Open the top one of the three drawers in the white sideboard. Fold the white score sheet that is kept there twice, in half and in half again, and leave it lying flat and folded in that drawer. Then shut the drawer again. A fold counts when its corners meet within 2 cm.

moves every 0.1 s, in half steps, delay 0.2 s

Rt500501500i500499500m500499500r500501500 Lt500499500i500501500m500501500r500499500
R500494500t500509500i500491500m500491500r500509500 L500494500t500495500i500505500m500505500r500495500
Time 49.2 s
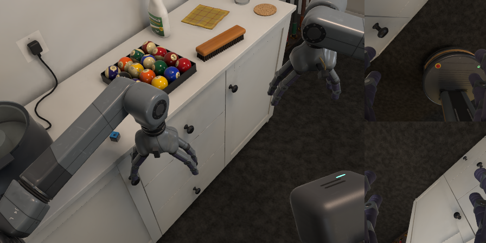C549 R575665414500600500400500495152t522413676i522587676m478587676r478413676e653617342 L470688371500600500600500505151t522588676i522412676m478412676r478588676e400639293

R500488500t500512500i500488500m500488500r500512500 L500488500r500495500
R500488500t500511500i500489500m500489500r500511500 L500486500t500496500i500505500m500505500r500495500
Rt500507499i500490499m500490499r500510499 Lt500497500i500504500m500504500r500496500
R500498500t500505500i500489500m500489500r500511500 Lt500497500i500505500m500505500r500495500
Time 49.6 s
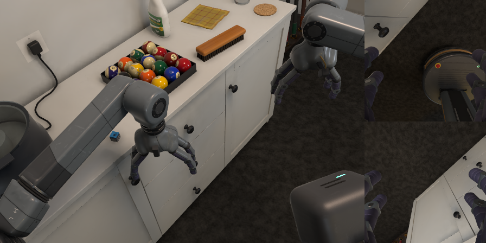C549 R575663415500600500400500495132t522425676i522575676m478575676r478425676e653616342 L470686371500600500600500505145t522582676i522418676m478418676r478582676e400638293

Rt500505500i500489500m500489500r500511500 Lt500497500i500504500m500504500r500496500
Rt500507500i500488500m500488500r500512500 Lt500497500i500504500m500504500r500496500
Rt500508500i500489500m500489500r500511500 Lt500497500i500504500m500504500r500496500
Rt500508500i500489500m500489500r500511500 Lt500497500i500504500m500504500r500496500
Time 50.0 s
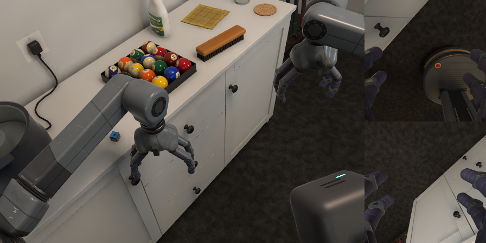C549 R575663415500600500400500495111t522432676i522562676m478562676r478438676e653616342 L470686371500600500600500505135t522578676i522424676m478424676r478576676e400638293

R500498500t500508500i500488500m500488500r500512500 Lt500497500i500504500m500504500r500496500
R500490500t500509500i500488500m500488500r500512500e500490500 L500492500t500497500i500504500m500504500r500496500e500490500
R500476500t500509500i500495500m500495500r500505500e500476500 L500478500t500496500i500504500m500504500r500496500e500476500
R501464497t500509500i500495500m500495500r500505500e500462500 L502462499t500496500i500504500m500504500r500496500e500462500
